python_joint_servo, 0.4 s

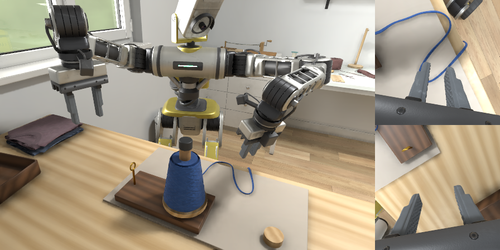R joints 114 28 -97 62 107 -104 161, 540 -202 249, 0 0 -100, 81 -59 0, 50. L joints 100 43 -98 81 116 -96 71, 459 211 122, -28 -17 -94, -52 85 0, 23. Torso joints 274. Base. Camera 1037 91 495, -88 -8 -46, -10 99 2
right.servo_j([1.986, 0.491, -1.692, 1.086, 1.861, -1.807, 2.807])
right.gripper.move(0.050)
left.servo_j([1.753, 0.746, -1.717, 1.420, 2.025, -1.684, 1.233])
left.gripper.move(0.023)
torso.move(0.274)
base.move(0.000, 0.000, 0.000)

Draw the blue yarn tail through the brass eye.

right.servo_j([1.985, 0.486, -1.693, 1.083, 1.861, -1.808, 2.809])
left.servo_j([1.753, 0.753, -1.717, 1.426, 2.024, -1.683, 1.232])
base.move(-0.002, 0.000, -0.066)
